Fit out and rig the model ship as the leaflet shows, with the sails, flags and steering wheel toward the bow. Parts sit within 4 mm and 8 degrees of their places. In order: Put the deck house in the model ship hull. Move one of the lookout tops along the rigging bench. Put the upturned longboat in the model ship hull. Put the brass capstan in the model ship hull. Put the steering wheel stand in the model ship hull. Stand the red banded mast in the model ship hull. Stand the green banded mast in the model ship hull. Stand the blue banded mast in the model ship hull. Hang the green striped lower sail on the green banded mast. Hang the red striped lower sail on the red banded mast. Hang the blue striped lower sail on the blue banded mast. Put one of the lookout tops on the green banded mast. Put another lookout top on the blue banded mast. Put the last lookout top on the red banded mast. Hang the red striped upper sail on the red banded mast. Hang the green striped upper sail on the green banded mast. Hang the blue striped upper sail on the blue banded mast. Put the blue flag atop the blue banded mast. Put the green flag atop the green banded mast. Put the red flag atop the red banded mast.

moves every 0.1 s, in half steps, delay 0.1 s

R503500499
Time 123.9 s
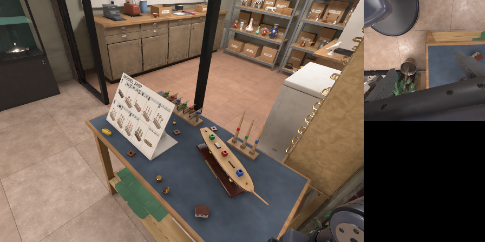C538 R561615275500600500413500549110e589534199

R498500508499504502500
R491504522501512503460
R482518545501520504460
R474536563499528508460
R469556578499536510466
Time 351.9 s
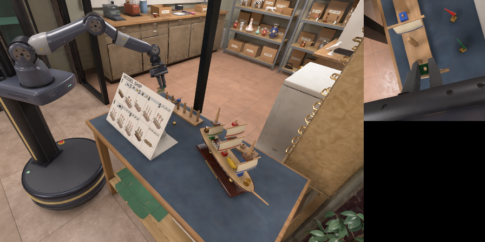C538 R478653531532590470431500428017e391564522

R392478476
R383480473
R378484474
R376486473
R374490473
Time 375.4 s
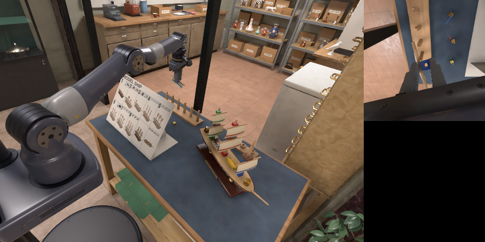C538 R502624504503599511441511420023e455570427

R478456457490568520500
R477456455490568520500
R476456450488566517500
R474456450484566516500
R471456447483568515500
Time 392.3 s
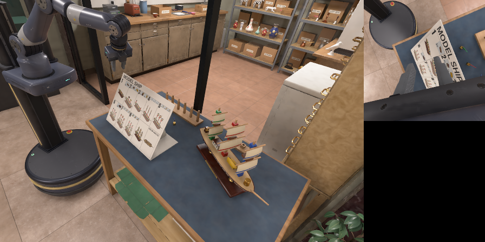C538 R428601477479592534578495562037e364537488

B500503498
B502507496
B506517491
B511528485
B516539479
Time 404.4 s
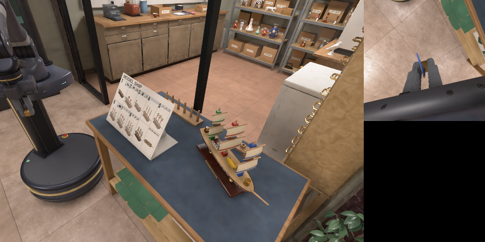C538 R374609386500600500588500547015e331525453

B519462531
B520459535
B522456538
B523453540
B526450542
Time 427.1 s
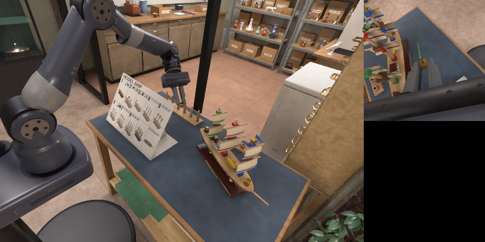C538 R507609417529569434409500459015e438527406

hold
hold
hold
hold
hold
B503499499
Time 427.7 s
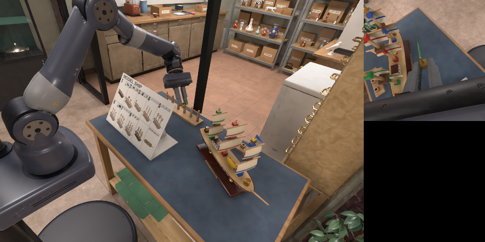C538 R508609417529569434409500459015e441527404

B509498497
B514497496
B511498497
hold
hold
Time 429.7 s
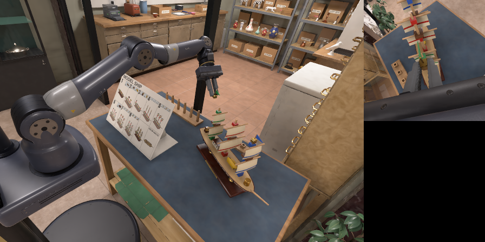C538 R544607437528569433408499460015e464560419

R511512506
R504506501
R501502498
hold
hold
hold
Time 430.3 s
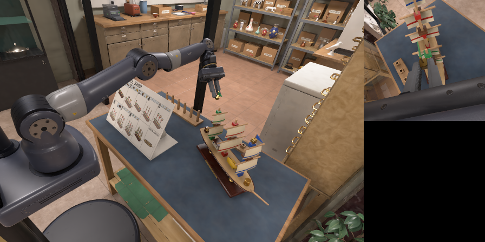C538 R547609439529569433408500460015e467571421

hold
hold
R496500499
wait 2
R499498497
hold
R501498492
R502500486
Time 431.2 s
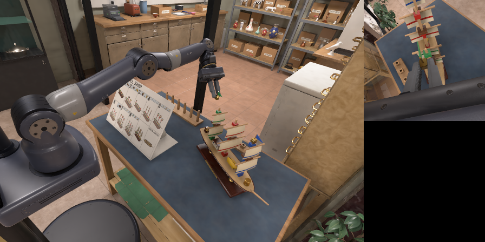C538 R547609439529569433408500460015e467571421

R503500484502500501500
R502500482
R503502478
R505502478
R505502478502500501500
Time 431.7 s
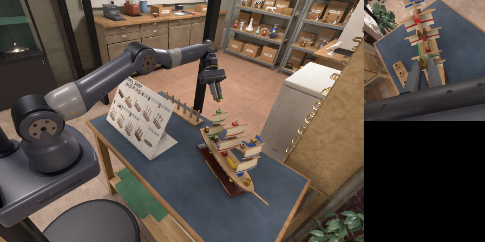C538 R548610434528569434408500460015e467565419

R505502477
R503502476
R505506478
R503508484
R501510490
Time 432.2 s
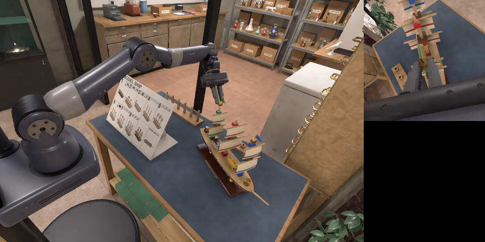C538 R549611428528570434408500460015e467560415

R499510496
R499512497
R499514497
R498514499
R494508505497500497500
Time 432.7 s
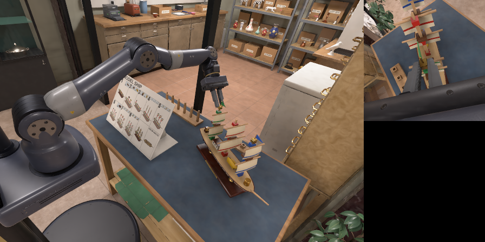C538 R550615428528570434408500460015e468560415

R492502512493500496500
R492498512492500498500
R495498509494500498500
hold
R499498497
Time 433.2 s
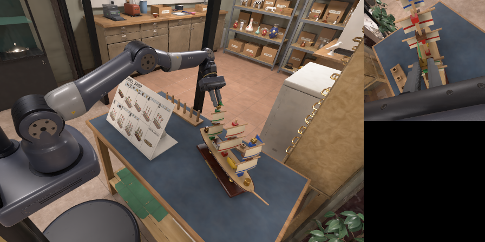C538 R548616431530566431408500460015e467563418

R501498492504500501500
R503498490506500502500
R503502490506500502500
R501506492
R500504494
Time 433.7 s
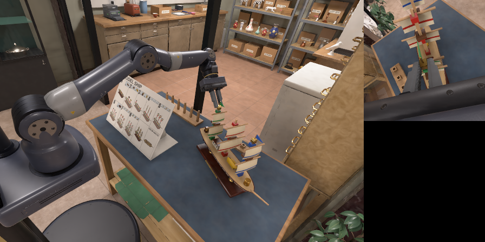C538 R549616429529568433408500460015e468562416

R499502497
hold
hold
R499502497500500500517
hold
hold
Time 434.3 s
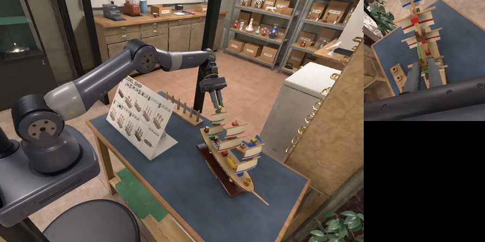C538 R549617429529568433408500460020e468562416

hold
hold
hold
R499486497
R498464499
R498444499
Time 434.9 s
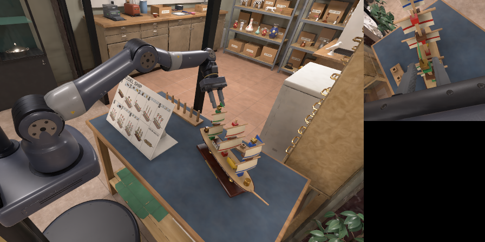C538 R549615429529568433408500460032e468561416

R496430499
R486432491500500500506
R466446481
R446460470
R432466464
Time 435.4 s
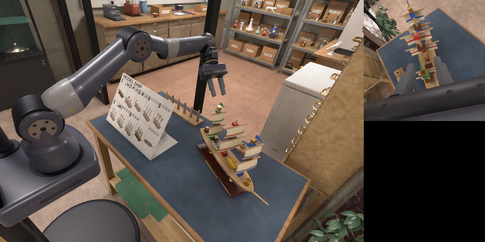C538 R544599426529568433408500460038e464551414

R433476466
R449490475
R471500485
R488500492
hold
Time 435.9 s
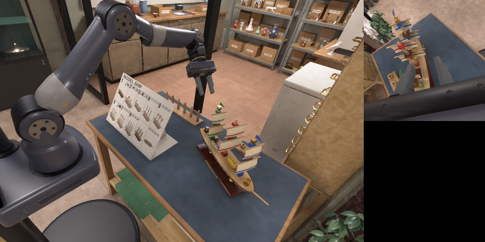C538 R531596420530568433408501460038e453533407

hold
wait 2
B499503497
B497509493
B495517488
B494524483
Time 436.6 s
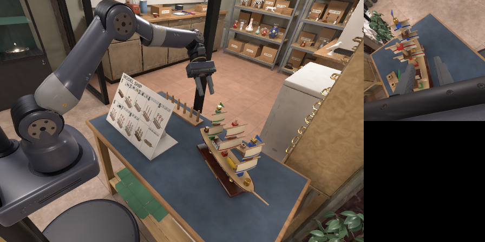C538 R531596419528568433408500461038e452533407

B492530478
B491536474
B489542470
B488548465
B487552461
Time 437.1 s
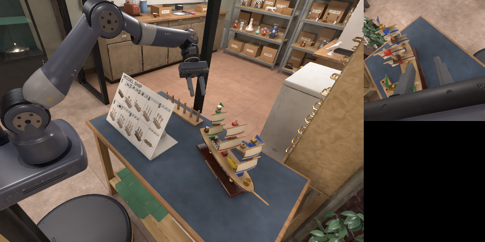C538 R521596416523568430405500469038e441533411

B487556459
B485560456
B485563454
B484566452
B484569450
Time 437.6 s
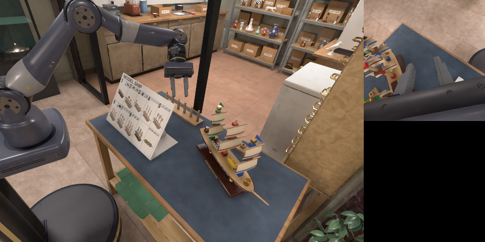C538 R502596412511568428401500485038e423533419

B484570449
B484571448
B483570449
B483569450
B484567451
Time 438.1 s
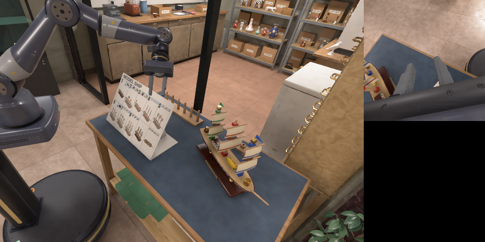C538 R479596411497568427400500504038e403533434

B485565452
B486562454
B486560456
B486555460
B487550463
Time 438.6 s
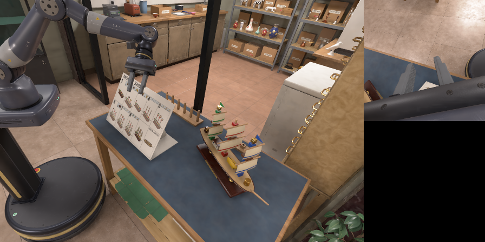C538 R458596415484568429403500522038e388533451

B488545466
B490540471
B491535475
B493528480
B494521484
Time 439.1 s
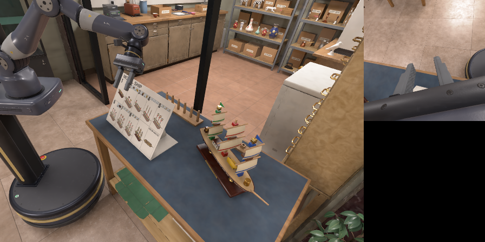C538 R444596419476568431406500534038e379533463

B496514489
B498508494
B500504496
B501507490
B501514478
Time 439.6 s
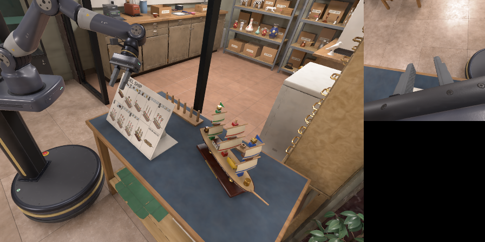C538 R441596421473568432407500537038e376533467

B502523466
B503531456
B505537447
B506542439
B506545433
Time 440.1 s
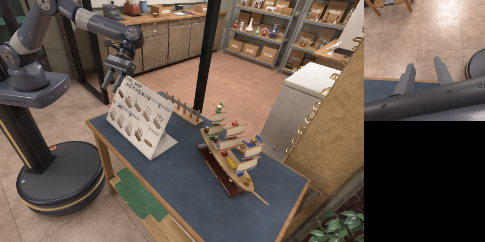C538 R434596414464568436413500550038e377533469

B507549427
B508551424
B508553422
B507552423
B507551425
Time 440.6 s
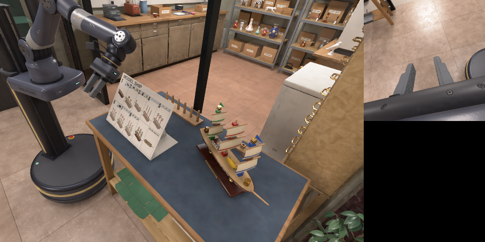C538 R418596404448568449430500572038e378533473

B507548428
B507544434
B505540441
B504534450
B503528459
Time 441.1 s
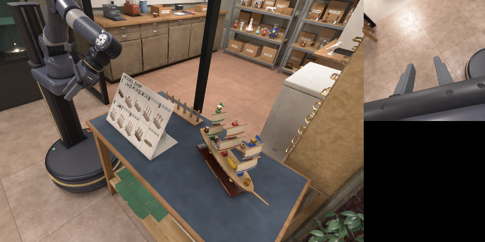C538 R401596400436568464451500587038e380533476

B502521469
B501513481
hold
hold
hold
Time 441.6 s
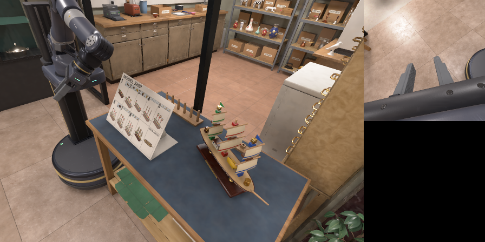C538 R395596399433568471460500592038e382533477

hold
hold
R505482510501500498500
R516464522499502496500
R540454546499506489500
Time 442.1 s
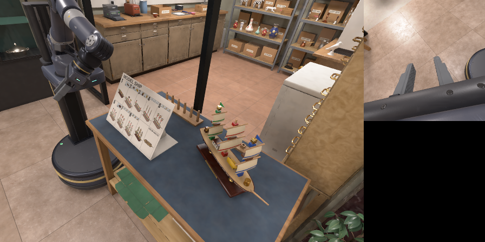C538 R395595399433569471460500592038e381533478

R562458568501508484500
R580468586502510482500
R587478595500512479500
R589490597501514477500
R589498597503514478500
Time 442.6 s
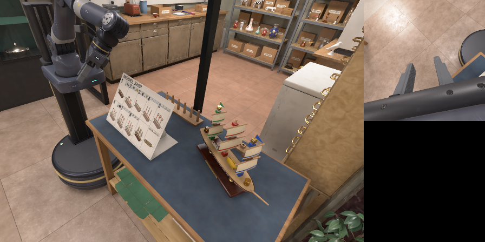C538 R413585418442578476468506594038e385528487

R590508600503514478500
R590518600505514478500
R589526597505514478500
R587534595505514478500
R584542592505514478500
